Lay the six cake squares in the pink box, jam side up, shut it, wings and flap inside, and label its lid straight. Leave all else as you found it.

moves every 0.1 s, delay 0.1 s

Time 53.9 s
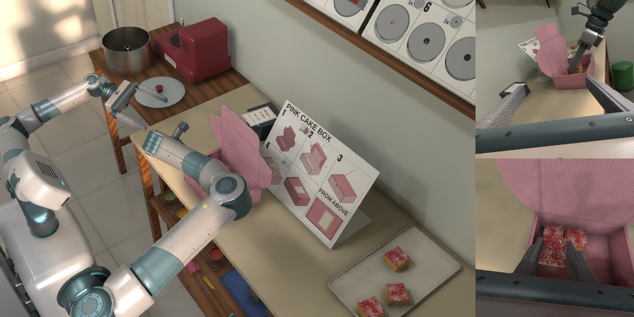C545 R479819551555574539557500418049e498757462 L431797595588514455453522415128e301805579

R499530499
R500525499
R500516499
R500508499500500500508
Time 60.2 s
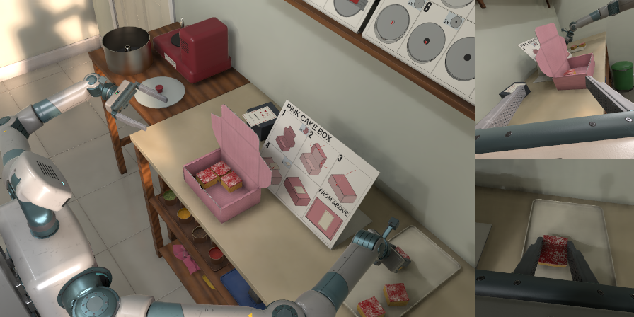C545 R628832467557573537554500416049e528778382 L431797594588514455453522415128e301805579

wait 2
R498484499
R494468499500501499500
R479457501
R462456502500500500500
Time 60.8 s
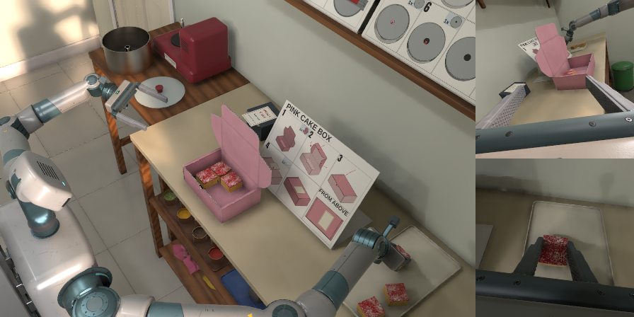C545 R627828467557573537553500415049e528776381 L431797594588514455453522415128e301805579

R446463503e495477471
R436469505e494479471
R430476508500499500500e494482474
R428481510
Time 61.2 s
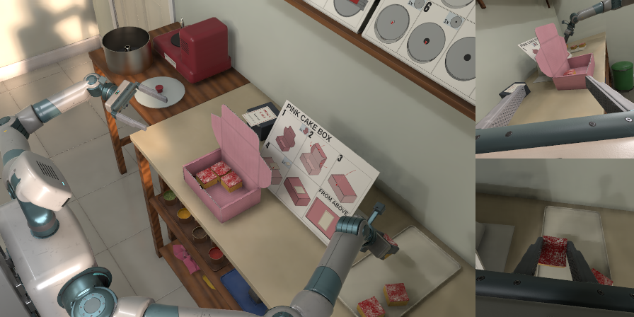C545 R613816468558573536553500415049e527769372 L431797594588514455453522415128e301805579

R427484513
R427487516500499501500
R428489519
R428491522499499501500e500487509
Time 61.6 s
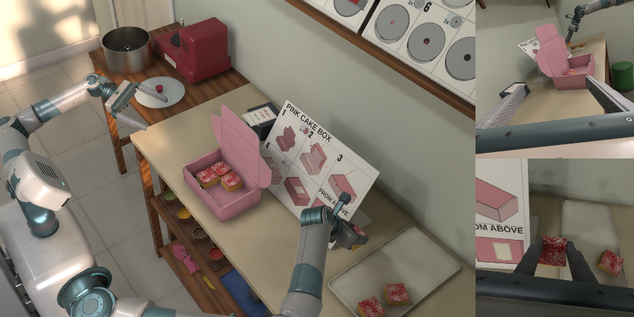C545 R590810472558573537554500416049e525765366 L431797594588514455453522415128e301805579

R429493525
R429494527500499501500
R430496529500499501500
R431496530e503488537
